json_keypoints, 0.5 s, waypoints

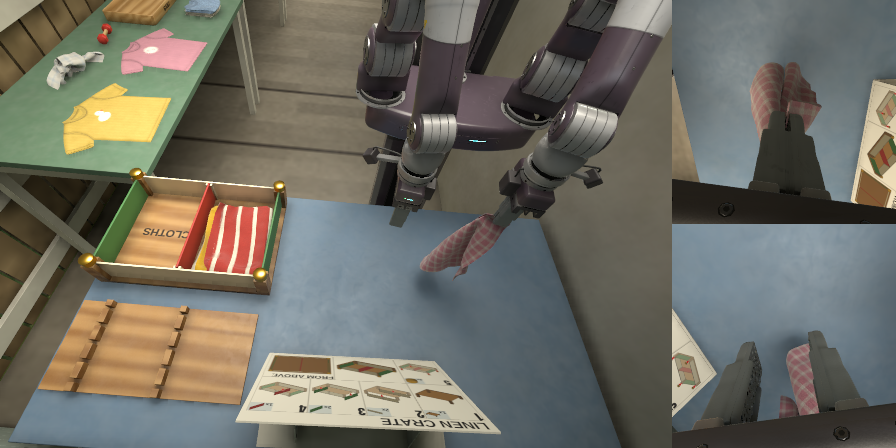R 389 -118 1098, -1 -1 -100, -99 11 1, 40. L 400 85 1144, 0 0 -100, 99 -10 0, 2. Base. Camera 808 -234 1644, -56 -2 -83, -14 99 6
{"right": {"points": [390.1, -117.1, 1218.1, 419.1, -121.2, 1097.8, 359.2, -114.8, 1098.3]}, "left": {"points": [400.0, 85.2, 1264.2, 410.6, 84.3, 1144.2, 388.6, 86.6, 1144.3]}, "base": [0.0, 0.0, 0.000]}

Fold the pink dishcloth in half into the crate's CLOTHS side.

{"right": {"points": [390.0, -117.2, 1218.1, 419.1, -121.3, 1097.9, 359.1, -114.9, 1098.3]}, "left": {"points": [400.1, 85.2, 1264.3, 409.6, 84.3, 1144.3, 389.7, 86.4, 1144.3]}, "base": [0.0, -0.2, 0.000]}
